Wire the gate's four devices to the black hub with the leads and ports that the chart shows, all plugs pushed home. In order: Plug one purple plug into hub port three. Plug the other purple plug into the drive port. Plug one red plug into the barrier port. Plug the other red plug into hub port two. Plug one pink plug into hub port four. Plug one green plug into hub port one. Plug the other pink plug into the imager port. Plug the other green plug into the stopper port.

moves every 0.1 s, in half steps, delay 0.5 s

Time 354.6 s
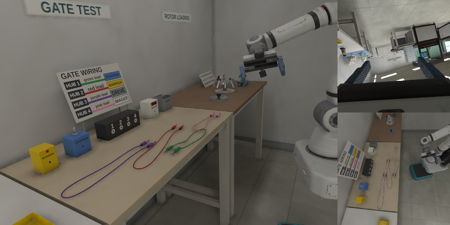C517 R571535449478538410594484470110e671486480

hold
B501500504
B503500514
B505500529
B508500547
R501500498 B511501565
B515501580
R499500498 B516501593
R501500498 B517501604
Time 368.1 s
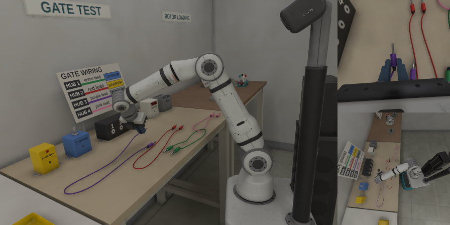C517 R457601521519580558595499470013e533523471

R498498531499462502500
R498498531500462500500
R498498531500460500500
R498498531499460502500
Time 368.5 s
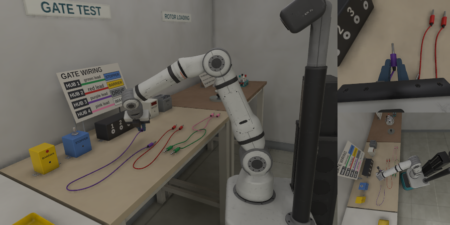C517 R457601527502580560600499498013e540521471

R498498531499460502500
R498500529499462502500
R496500528500462500500
R498498529502462501500
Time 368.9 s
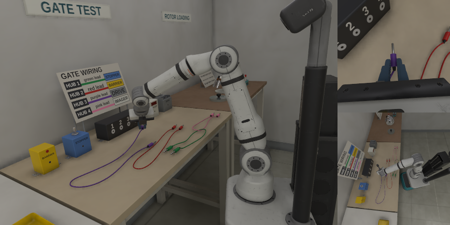C517 R456601534486580558597499525013e547519472

R500498529502460501500
R500498529501460502500
R498498529501460502500
R496498528501462502500
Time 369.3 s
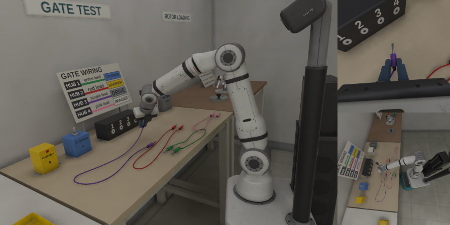C517 R455601539470581551586500551013e551518473

R485506533502466501500
R473516538504472501500
R463524535502484501500
R466524526
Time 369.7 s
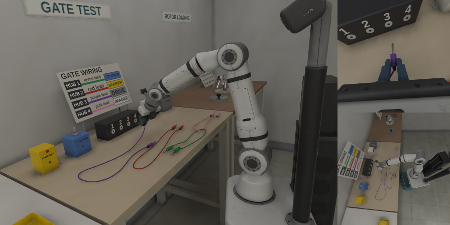C517 R455601545456580541569501572013e554517475

R478516512500498500500
R491506504
hold
hold
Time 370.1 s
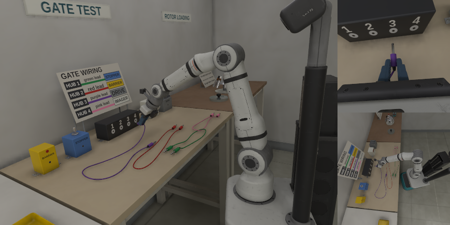C517 R452603552449579533555500584013e551519480

R490500512
R483500522
R476500525
R476500518
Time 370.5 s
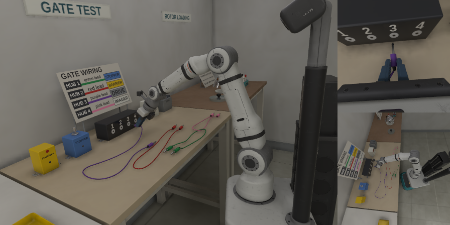C517 R448606554448579532553501585013e546521484

R475498516
R475500516
R477500516
R475498516501500502500
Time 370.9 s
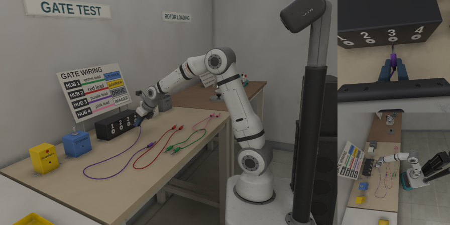C517 R446606557448579532553501585013e544521485

R472500517
R470498519
hold
hold
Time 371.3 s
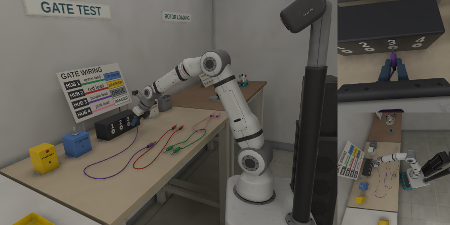C517 R441606560449580532553501585013e540524488

hold
R495498503
R500498500
R501498498
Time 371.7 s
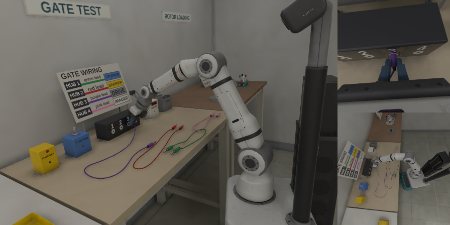C517 R437606562449580531553501585013e536526491

hold
hold
R501498498500498500517
hold
hold
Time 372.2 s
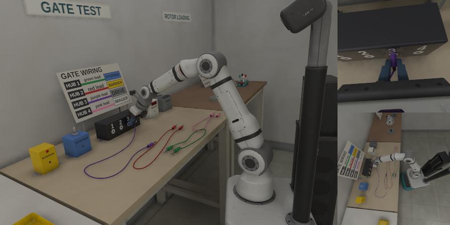C517 R437606562448579532553501585013e537525491

hold
hold
hold
R510488494
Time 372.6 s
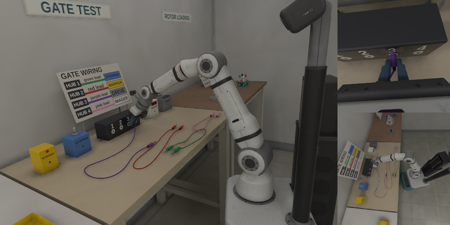C517 R437606562448579532553501585013e537525490

R528468483
R544452471500506500500
R549452460502514501500
R540470455500524500500
R528490454501534498500
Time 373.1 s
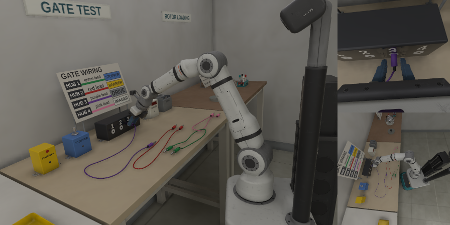C517 R438606562448579532553501585030e538525490

R518504457501540498500
R514508456502540501500
R516506457502542501500
R516506457502542501500
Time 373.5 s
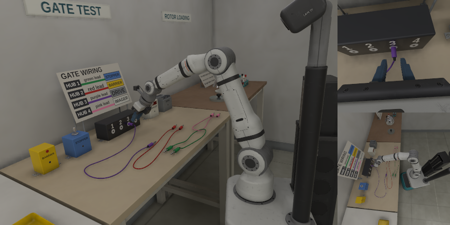C517 R445598557449579535557500583030e545521484

R514508456502542501500
R516508457502542501500
R517508455500542500500
R517508455500540500500
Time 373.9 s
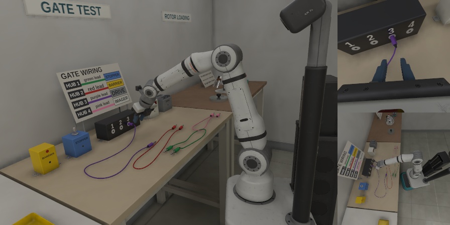C517 R450598547461578549578499563030e549518476

R519508455500540500500
R519508455502542501500
R517508453502542501500
R517508453502540499500
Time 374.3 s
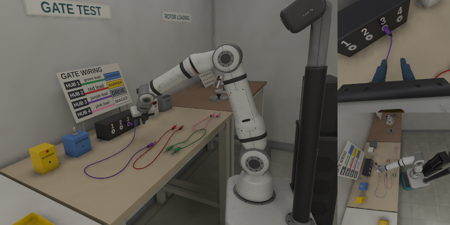C517 R453599538477577560593499538030e547519472

R517508453501540498500
R517508453500540500500
R518508451500542500500
R518506451502542501500
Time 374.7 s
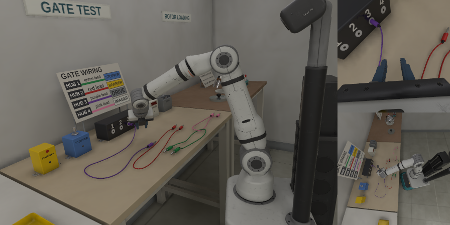C517 R456600528494576565600499510030e543520470

R518508451502540499500
R518508451502540499500
R516506457500536500500
R510504463500528500500
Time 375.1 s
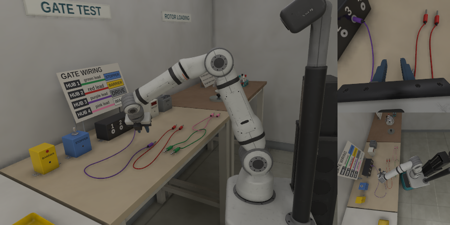C517 R459602520511576565599499485030e538521469

R508504477500518500500
R503502490
hold
hold
